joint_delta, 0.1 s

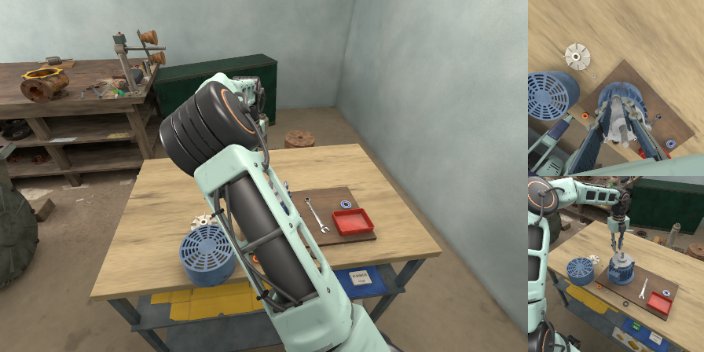R joints -39 49 -51 76 37 73 106, 605 97 198, -1 -1 -100, 87 -49 0, 24. Torso joints 385. Base. Head -7 40. Camera 4 125 710, 76 -9 -65, -11 -99 0

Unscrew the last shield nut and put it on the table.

R501508507512506481495500 E500499
